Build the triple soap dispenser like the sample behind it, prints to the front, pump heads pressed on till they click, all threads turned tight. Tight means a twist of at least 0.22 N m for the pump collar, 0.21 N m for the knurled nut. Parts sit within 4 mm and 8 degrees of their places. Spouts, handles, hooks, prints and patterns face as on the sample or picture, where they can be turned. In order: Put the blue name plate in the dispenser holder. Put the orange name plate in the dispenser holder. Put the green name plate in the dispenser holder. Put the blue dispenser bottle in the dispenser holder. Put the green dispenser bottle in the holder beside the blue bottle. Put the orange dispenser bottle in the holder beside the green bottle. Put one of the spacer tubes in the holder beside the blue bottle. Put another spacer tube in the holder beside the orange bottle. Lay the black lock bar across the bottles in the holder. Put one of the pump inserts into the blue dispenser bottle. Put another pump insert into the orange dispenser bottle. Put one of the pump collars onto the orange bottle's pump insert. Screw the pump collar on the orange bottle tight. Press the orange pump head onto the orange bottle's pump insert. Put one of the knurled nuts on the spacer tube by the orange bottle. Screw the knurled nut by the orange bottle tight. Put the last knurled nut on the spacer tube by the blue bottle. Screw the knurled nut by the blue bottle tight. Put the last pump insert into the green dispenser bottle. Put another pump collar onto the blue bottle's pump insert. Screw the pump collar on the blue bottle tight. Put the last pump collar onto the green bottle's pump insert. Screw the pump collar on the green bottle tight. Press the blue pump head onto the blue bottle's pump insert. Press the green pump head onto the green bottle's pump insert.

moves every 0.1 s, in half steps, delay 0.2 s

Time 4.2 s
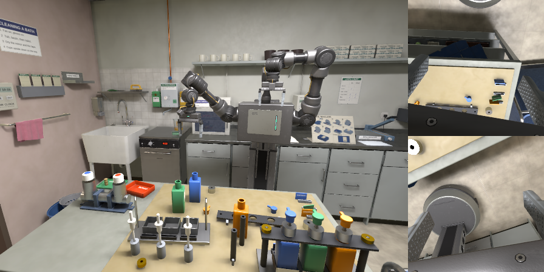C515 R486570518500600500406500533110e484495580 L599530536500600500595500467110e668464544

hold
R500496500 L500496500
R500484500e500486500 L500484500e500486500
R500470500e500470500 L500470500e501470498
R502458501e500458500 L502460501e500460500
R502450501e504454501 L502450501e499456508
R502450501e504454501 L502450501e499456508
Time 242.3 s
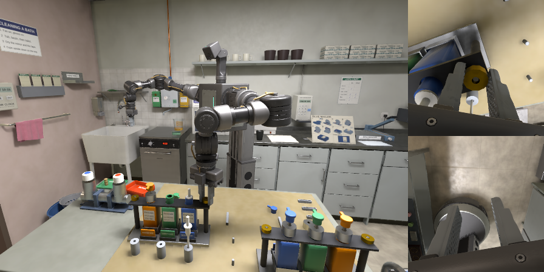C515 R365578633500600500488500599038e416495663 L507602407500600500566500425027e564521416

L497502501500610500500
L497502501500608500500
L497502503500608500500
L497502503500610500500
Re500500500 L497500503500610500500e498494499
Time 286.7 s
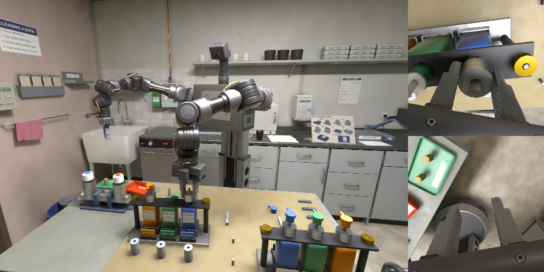C515 R361578538500600500440500580038e390497590 L491598409500600500590500457037e542510437

L502500501500594500500
L501500498500606500500e497488503
L501500498498608499500e500500500
L501500498500608500500
L501500498500608500500e500500500
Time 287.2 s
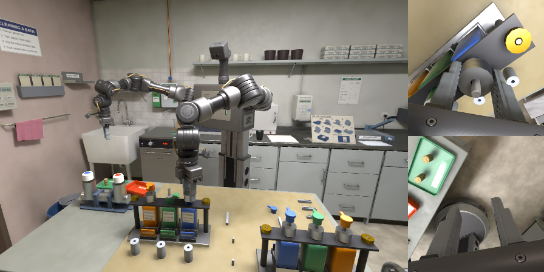C515 R360578538500600500440500580038e390497590 L492598409500600500535500406037e542507438

L501500498498608499500
L501500498500608500500e503502499
L501500498500608500500e501506498
L501500498500610500500e500500500
L501500498500610500500e497498501
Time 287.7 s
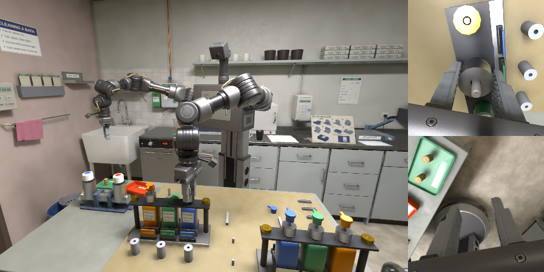C515 R360578538501600500440500580038e390496590 L492598408500600500439500421037e542507438

L500500500498610499500e500502500
L500500500498608499500e500500500
L500498500500608500500e497498501
L501498498500608500500e496502501
L500500500500608500500e497500501
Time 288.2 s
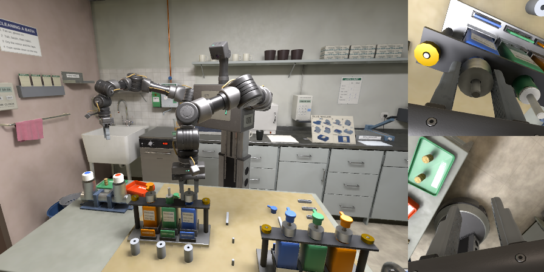C515 R360578538501600500440500580038e390497590 L491598408500600500401500513037e542507438

L500500500500608500500e497500501
L500498500498610499500e497498501
L500498500498610499500e497498501
L500500500498610499500e497500501
L500498500500608500500e500500500
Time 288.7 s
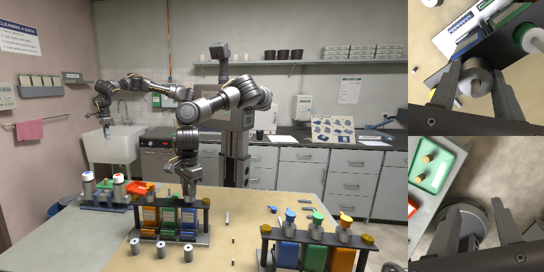C515 R360578538500600500440500580038e390496590 L491598408500600500450500587037e542507438

L502498501500610500500e500498500
L502498501498610499500e500498500
L502498501498610499500
L500498500498608499500
L500498500498600499500
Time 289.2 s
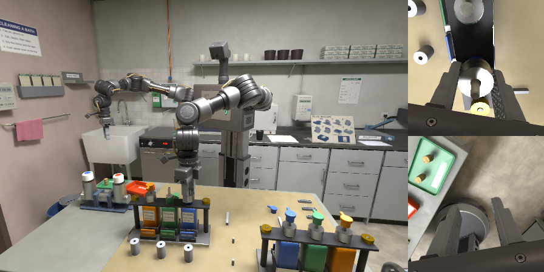C515 R360578538501600500440500580038e390497590 L491599409500600500558500582037e542506438

L500498500498564499500
L501498498500522500500
hold
hold
L500498500498500499510
